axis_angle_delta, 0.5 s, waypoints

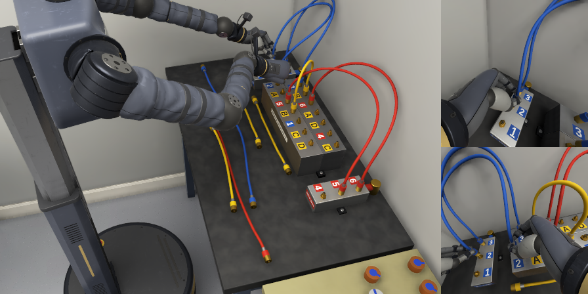R 695 118 1009, 42 61 -67, 82 -57 0, 0, tips 15 37 124, 17 59 125, 7 45 62, -10 43 56, -22 42 51. L 751 265 968, 42 -61 -67, -82 -57 0, 0, tips 15 -37 125, 16 -58 126, 7 -45 63, -10 -43 56, -22 -42 51. Base. Camera 8 -914 1888, 28 63 -72, 91 -41 0

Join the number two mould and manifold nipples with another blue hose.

right position: -0.1 0.1 -0.5; rotation: -0.64 0.77 -0.01 1.1; thumb: 0.1 1.1 -0.3; index: 0.1 -1.0 -0.3; middle: 0.0 0.0 0.0; ring: 0.0 -0.1 0.0; little: 0.1 -0.1 0.1
left position: 0.0 -0.1 -0.4; rotation: 0.91 -0.40 0.00 3.0; thumb: 0.1 -1.2 -0.4; index: 0.2 1.3 -0.4; middle: 0.0 0.1 0.0; ring: 0.0 0.0 0.0; little: 0.0 0.0 0.0
